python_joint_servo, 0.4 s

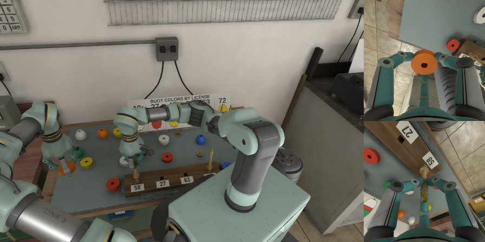R joints 86 4 -78 88 -139 126 133, 474 57 166, 0 0 -100, 8 100 0, 5, tips 0 -11 145, 9 5 146, -9 5 145. L joints 119 39 -123 85 -94 95 -55, 552 283 228, 0 0 -100, 45 -89 0, 48, tips 0 32 146, 27 -16 146, -28 -16 146. Torso joints 288. Base. Camera -112 277 890, 61 -48 -63, -59 -80 3
right.servo_j([1.500, 0.067, -1.367, 1.532, -2.431, 2.201, 2.325])
right.gripper.move(0.005)
right.move_thumb(0.000, -0.011, 0.145)
right.move_index(0.009, 0.005, 0.146)
right.move_middle(-0.009, 0.005, 0.145)
left.servo_j([2.086, 0.675, -2.155, 1.476, -1.646, 1.655, -0.956])
left.gripper.move(0.048)
left.move_thumb(0.000, 0.032, 0.146)
left.move_index(0.027, -0.016, 0.146)
left.move_middle(-0.028, -0.016, 0.146)
torso.move(0.288)
base.move(0.000, 0.000, 0.000)

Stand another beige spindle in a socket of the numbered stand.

right.servo_j([1.464, 0.070, -1.379, 1.535, -2.450, 2.175, 2.337])
right.gripper.move(0.011)
right.move_thumb(0.000, 0.007, 0.134)
right.move_index(-0.016, -0.009, 0.128)
right.move_middle(0.014, -0.008, 0.128)
left.gripper.move(0.033)
left.move_thumb(0.000, 0.012, 0.138)
left.move_index(0.003, -0.002, 0.135)
left.move_middle(-0.004, -0.002, 0.135)
